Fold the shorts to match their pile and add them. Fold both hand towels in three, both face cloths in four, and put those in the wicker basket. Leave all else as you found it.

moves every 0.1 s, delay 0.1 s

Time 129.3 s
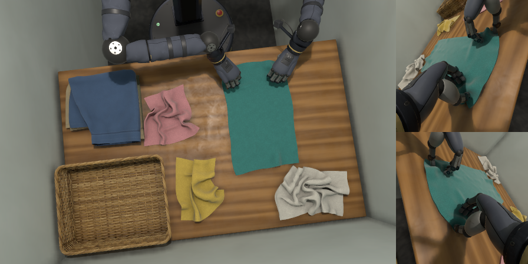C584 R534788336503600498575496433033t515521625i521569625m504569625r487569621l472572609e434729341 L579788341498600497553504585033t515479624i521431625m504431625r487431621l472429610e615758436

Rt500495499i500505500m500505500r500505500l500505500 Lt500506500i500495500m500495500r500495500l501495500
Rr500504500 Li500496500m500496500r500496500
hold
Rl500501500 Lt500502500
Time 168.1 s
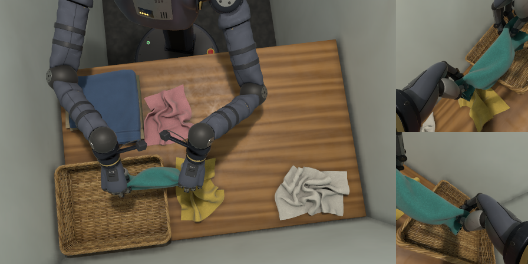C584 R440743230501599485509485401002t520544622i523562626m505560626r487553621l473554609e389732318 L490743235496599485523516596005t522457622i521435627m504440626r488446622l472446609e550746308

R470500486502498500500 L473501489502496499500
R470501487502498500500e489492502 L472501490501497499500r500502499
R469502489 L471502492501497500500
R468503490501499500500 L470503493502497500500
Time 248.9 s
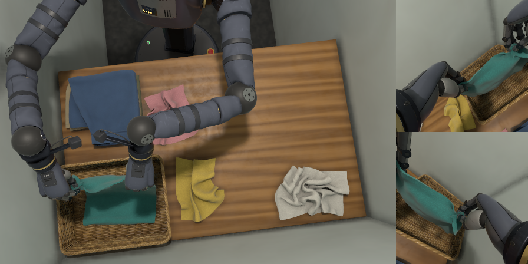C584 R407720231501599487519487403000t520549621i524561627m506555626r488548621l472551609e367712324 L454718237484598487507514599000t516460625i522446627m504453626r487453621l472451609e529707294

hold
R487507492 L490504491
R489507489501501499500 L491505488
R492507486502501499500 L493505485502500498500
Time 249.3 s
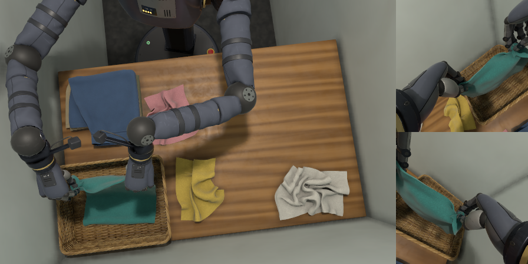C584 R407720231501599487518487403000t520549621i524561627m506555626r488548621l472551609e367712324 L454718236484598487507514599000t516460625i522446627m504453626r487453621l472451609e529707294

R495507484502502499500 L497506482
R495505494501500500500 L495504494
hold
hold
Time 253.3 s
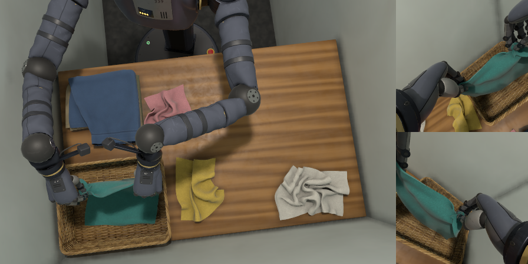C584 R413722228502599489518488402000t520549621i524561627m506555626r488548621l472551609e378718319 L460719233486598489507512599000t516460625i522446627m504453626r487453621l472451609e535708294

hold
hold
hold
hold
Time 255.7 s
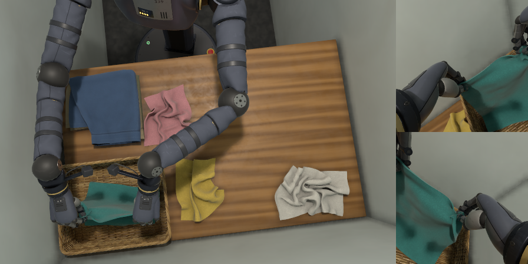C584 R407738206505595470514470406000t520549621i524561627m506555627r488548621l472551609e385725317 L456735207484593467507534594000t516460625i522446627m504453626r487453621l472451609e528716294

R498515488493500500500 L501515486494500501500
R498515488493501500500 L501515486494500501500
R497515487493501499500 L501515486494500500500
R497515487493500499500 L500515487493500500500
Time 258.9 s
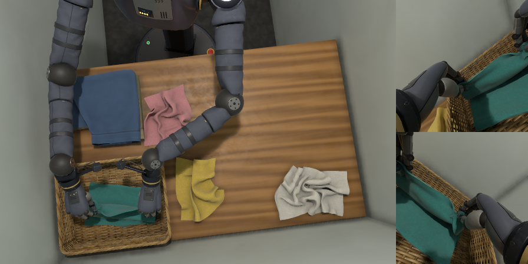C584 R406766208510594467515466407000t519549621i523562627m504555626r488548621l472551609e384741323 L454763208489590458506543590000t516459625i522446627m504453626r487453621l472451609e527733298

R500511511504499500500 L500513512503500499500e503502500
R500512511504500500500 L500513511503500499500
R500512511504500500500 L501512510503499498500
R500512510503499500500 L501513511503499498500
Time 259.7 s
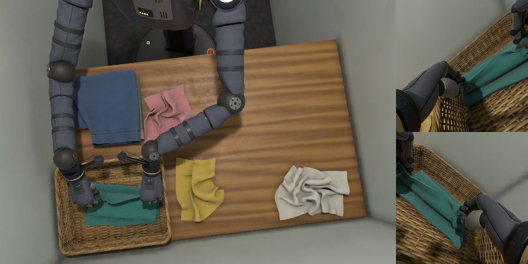C584 R406776217510597478517476404000t519549621i523562627m504555626r488548621l472551609e381747327 L455775217493594465507535593000t516460625i522446627m504453626r487453621l472451609e529737299

R500504503 L500504503
hold
hold
hold
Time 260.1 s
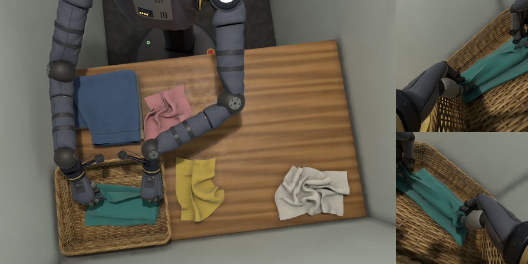C584 R406777218511597479517477404000t519549621i523562627m504555626r488548621l472551609e381748328 L454776218494594466507535594000t516460625i522446627m504453626r487453621l472451609e529738300

R499497498 L501496498
R499494496499501500500 L501493495499500500500
R500490494497502500500 L501489492498500501500
R500489492497502500500 L501486490498500501500
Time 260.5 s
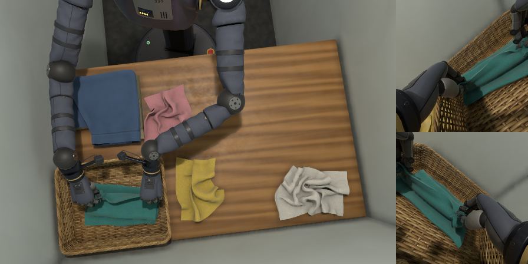C584 R406776217511597478516476404000t519549621i523562627m504555626r488548621l472551609e381747328 L455775217494593465507535593000t516460625i522446627m504453626r487453621l472451609e529738299

R500488491496501500500 L501484489498500501500
R499488491496501500500 L501484488498500501500
R499487491496502501500 L502485488498500501500
R499487490496502501500 L502485488497500501500
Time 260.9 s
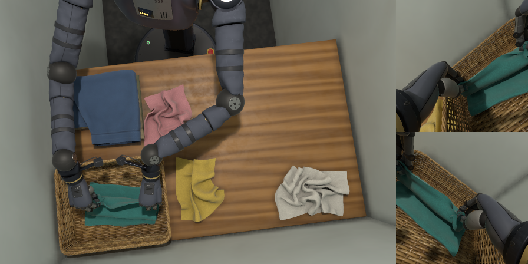C584 R406771213510596472515471405000t519549621i523562627m504555626r488548621l472551609e382745326 L455768212492592462506538592000t516460625i522446627m504453626r487453621l472451609e528735298

R499489490496502500500 L502485487497500500500
R499490490496502500500 L501486487497501500500e497490497
R499491489495502501500 L501487486497501501500e497491497
R498492488495502501500 L502488485496500501500e497493498
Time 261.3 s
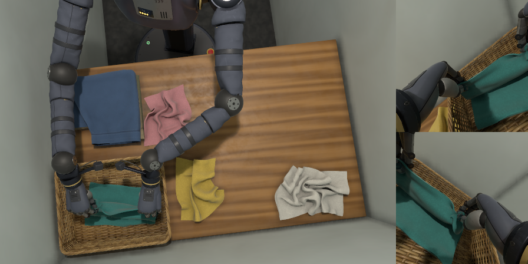C584 R406766208509594466512465407000t519549621i523562627m504555626r488548621l472551609e384743324 L455762206491591459507542591000t517459625i522446627m504453626r487453621l472451609e526732297

R498493488495502501500 L502488485496500501500
R497493488494503501500 L502489484496500501500
R497494489494503501500 L502489483496500502500
R497495488494503501500 L502490483496500502500
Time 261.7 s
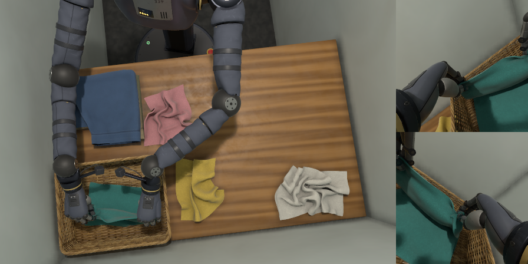C584 R406762202507591458510458410000t519549621i523562627m504555626r488548621l472551609e386741322 L455757199489588454506547588000t517459625i522446627m504453626r487453621l472451609e524729296

R496496487494503501500 L503492483496501501500
R497497486493503501500 L503494482495501501500
R497500485492504501500 L503497482495500501500
R497504484492504500500 L503500482495499500500
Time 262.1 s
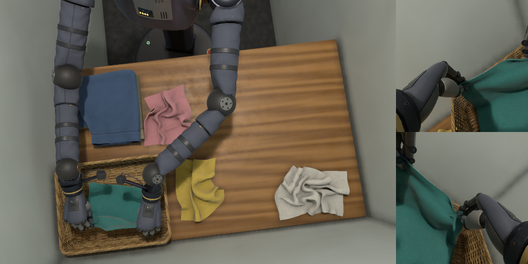C584 R406760196505586450507449414000t519549621i523562627m504555626r488548621l472551609e390739320 L454754192485585449506552585000t517459625i522446627m504453626r487453621l472451609e520728296

R497509484493503500500 L503504483495499500500
R498512485493502500500 L503507486495500500500
R499512489494502500500 L503508490496500500500
R497509493496502501500 L503507494
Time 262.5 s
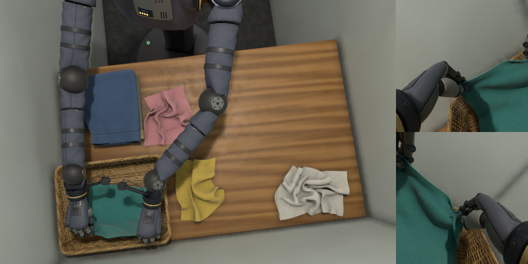C584 R406764189504580441504441420000t519550620i523562627m504555626r488548621l472551609e397735317 L454756186485581444506557582000t517459625i522445627m504452626r487453621l472451609e513727296

R496505497
L503501499
hold
R497502500
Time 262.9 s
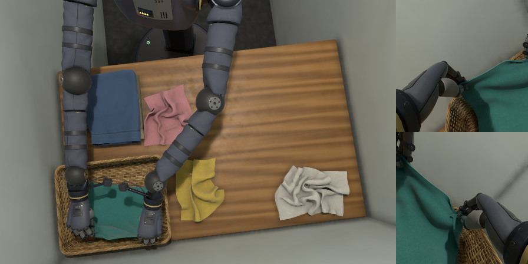C584 R406765188503579438503438421000t519550620i523562627m504555626r488548621l472551609e401732315 L454758184485581443506558581000t517459625i522445627m504452626r487453621l472451609e511728297

hold
hold
R498502503501500500500 L503500503
R497502506502500500500 L503501507501499499500
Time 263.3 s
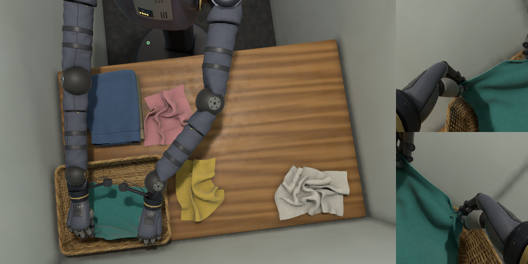C584 R406765188503579439503439421000t519550620i523562627m504555626r488548621l472551609e401732315 L454758185485581443506558581000t517459625i522445627m504452626r487453621l472451609e511728297

R497503510504499500500 L503503512503499499500
R498503512505498500500 L502504515504499499500
R498504513506498499500e482511508 L502505516504499498500e515503501
R498505514506498499500 L502506516504499498500e514502500
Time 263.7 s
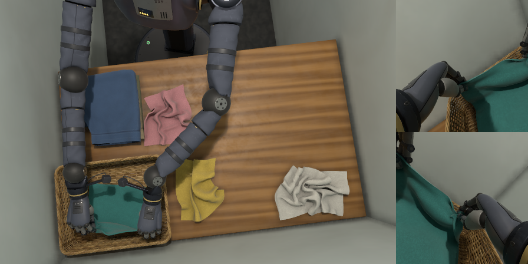C584 R406766192505582443505443418000t519550621i523562627m504555626r488548621l472551609e396738318 L455759190486583446506555583000t517459625i522445627m504452626r487453621l472451609e516730297

R499506514505498500500 L502507516504499498500e513503501
R499507514505497500500 L502508516504499499500e511505501
R499506513506497500500 L502508516504499499500e510504501
R499506513506498500500 L501508516504499498500
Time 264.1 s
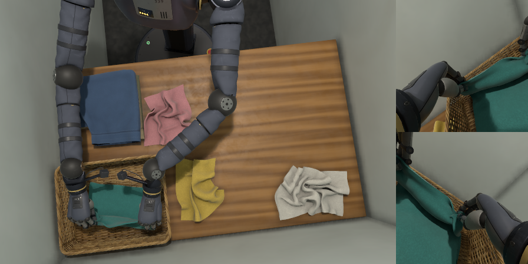C584 R406768198507586450508449414000t519550621i523562627m504555626r488548621l472551609e390741321 L455762197488586451506550586000t517459625i522445627m504453626r487453621l472451609e521732297

R499506513505498500500 L501508516504500498500
R499507513505498499500 L501509515504500499500
R499507513504498499500 L501510515503499499500
R499507513504498500500 L500511515503499499500
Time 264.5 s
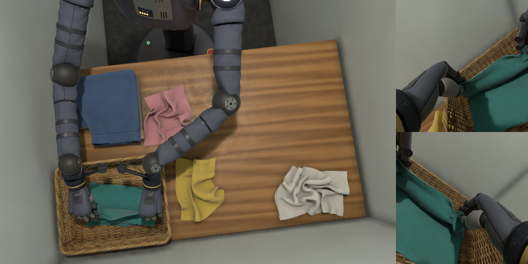C584 R406771203509589456510455411000t519549621i523562627m504555626r488548621l472551609e386744324 L455766204490589455506546589000t517459625i522446627m504453626r487453621l472451609e525733298

R500508512504498500500 L500511514503500498500
R500508511504498500500 L501512513503500498500
R500508511504498500500 L501513513503499499500
R499508511504499500500 L500512513503499499500
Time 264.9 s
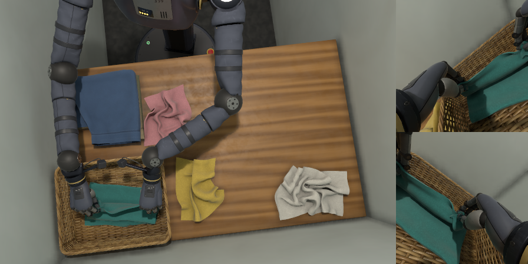C584 R406773208511591461513460409000t519549621i523562627m504555626r488548621l472551609e383746326 L455771210492591459506542591000t517459625i522446627m504453626r487453621l472451609e527736299

R499509512504499499500 L500512513503500499500
R499509511504498499500 L500513513502500499500
R500507509 L501511510502500499500
R500505506502499500500 L500507506
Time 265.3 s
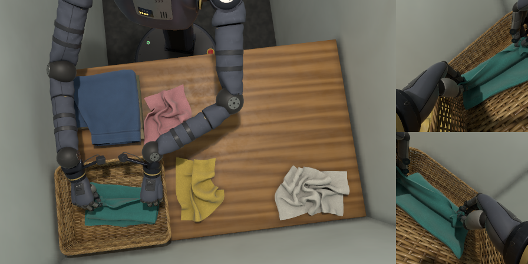C584 R406777213512593466514464408000t519549621i523562627m504555626r488548621l472551609e380748329 L455776215493592462506539592000t517459625i522446627m504453626r487453621l472451609e528739300

L500504503
R499502501
hold
hold
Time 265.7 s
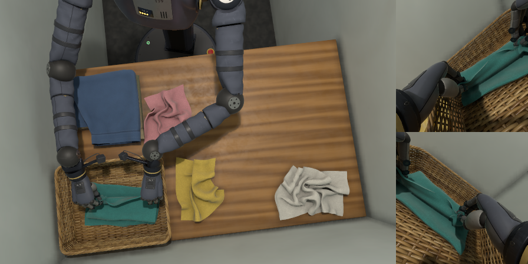C584 R406778214513594467515465407000t519549621i523562627m504554626r488548621l472551609e380749330 L455778216494592463507538592000t517459625i522446627m504453626r487453621l472451609e528740301

R499500503502500501500 L501500502501500500500e502496498
R499500506503500501500 L501500504502500499500
R499499508504500501500 L500500507503499499500
R499500511506500501500 L500501509504499499500
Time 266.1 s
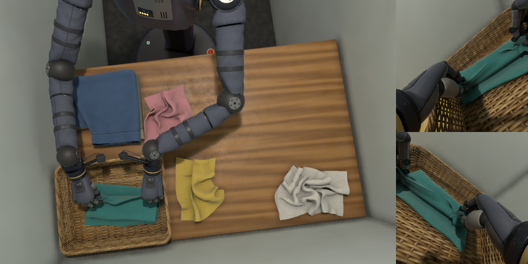C584 R406778215512595470515468406000t519549621i523562627m504554626r488548621l472551609e379749330 L455778217494593464507536593000t517459625i522446627m504453626r487453621l472451609e529739300

R499500512507500501500 L500501509504500499500
R499500511506500501500 L501501509504500499500
R499500509505500501500 L500501507503500499500
R499500507504500501500 L500501505502500499500
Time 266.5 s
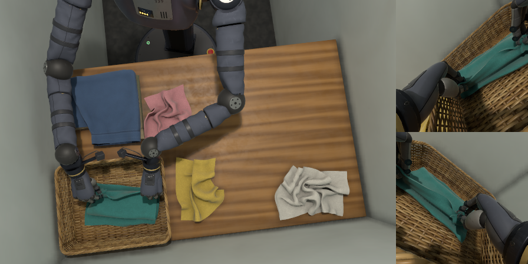C584 R406779220511597478515476404000t519549621i523562627m504554626r488548621l472551609e377749331 L455778222495595470507531595000t517459625i522446627m504453626r487453621l472451609e529739300

hold
L501500501
hold
hold
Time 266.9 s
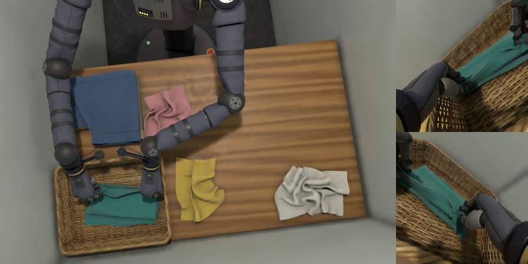C584 R406779222510598480516479403000t519549621i523562627m504554626r488548621l472551609e377749331 L455779222496595471507530595000t517459625i522446627m504453626r487453621l472451609e529739300

R499498499 L500498499
R499496497499500500500 L500495497499500500500
R500494494497500499500 L501493494498500500500
R500493492496500499500 L501492492498500501500
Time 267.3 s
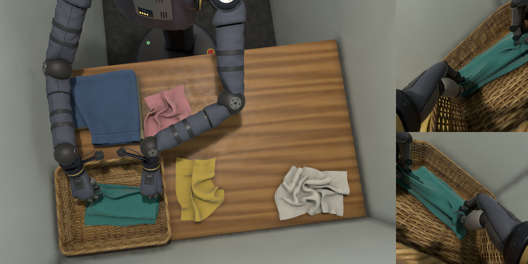C584 R406778221510597479516478404000t519549621i523562627m504554626r488548621l472551609e377748330 L454778222496595470507530595000t517459625i522446627m504453626r487453621l472451609e529739300

R500494490495500500500 L501493491497500501500
R500496489495501500500 L501495490497500501500
R499499488494501499500 L501498490496500501500
R499501488494500499500 L500501490495500500500
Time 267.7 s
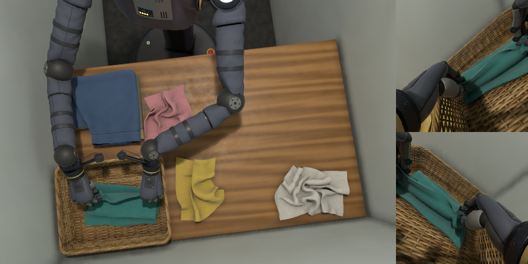C584 R406776216511596473515471405000t519549621i523562627m504554626r488548621l472551609e378748329 L455775218494594466506534594000t517459625i522446627m504453626r487453621l472451609e529738300

R500504489494500499500 L501505491495500500500
R500505490494500499500 L501506492495500500500
R500505493495500500500 L501506494496500500500
R499504495497500500500 L500505496497500500500
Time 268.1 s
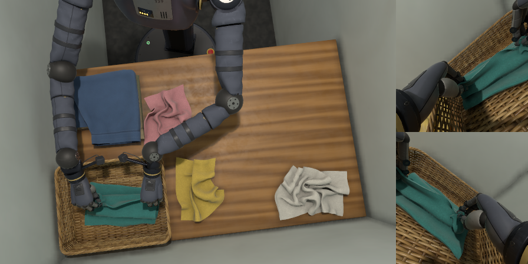C584 R406777212513593465515463408000t519549621i523562627m504554626r488548621l472551609e381748329 L455777214494591460506541591000t517459625i522446627m504453626r487453621l472451609e528740300

R500502497498500500500 L500503497
hold
R500500500 L501500500
hold
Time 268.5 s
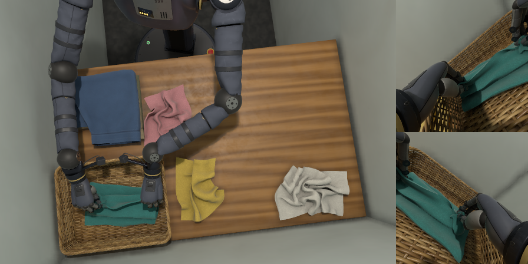C584 R406778210513592463515461409000t519549621i523562627m504554626r488548621l472551609e382749328 L455778213494591458506542590000t517459625i522446627m504453626r487453621l472451609e527741300

hold
R499497500 L500496499
R500493499500501500500 L500490498
R500488498500501501500 L501484496499500501500
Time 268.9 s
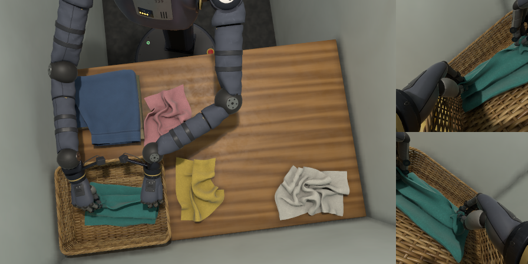C584 R406777210513592463515461409000t519549621i523562627m504554626r488548621l472551609e381749328 L455777212494591458506542590000t517459625i522446627m504453626r487453621l472451609e527740300

R501485497500501501500 L501480494e503488496
R501483496500502501500 L501478492499501501500
R500484495500502501500 L501477491
R500485494499502501500 L501478490500501501500
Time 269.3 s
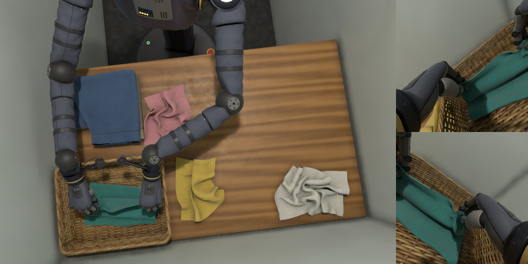C584 R406771209511592463513461409000t519549621i523562627m504554626r488548621l472551609e382747327 L455769210492590457506543590000t517459625i522446627m504453626r487453621l472451609e527736299

R500485493499502502500 L501480489
R500487492499502502500 L502482486498500502500
R499489490497503501500 L502483484497500502500
R499491489496503501500 L501485482496501501500
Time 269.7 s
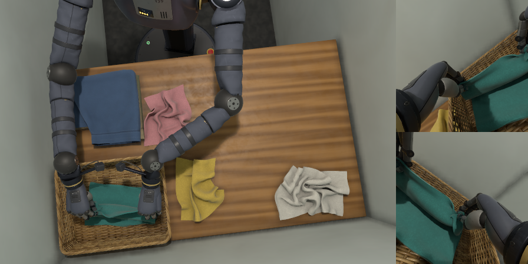C584 R406765206508592461511460409000t519549621i523562627m504555626r488548621l472551609e384743324 L455761205490589456506545589000t517459625i522445627m504453626r487453621l472451609e526732297

R498492488495503501500 L501487481496501501500
R498493487494503501500 L502489480496501502500
R498495485494503501500 L502490479495500502500
R498497483493503501500 L503493478495500501500
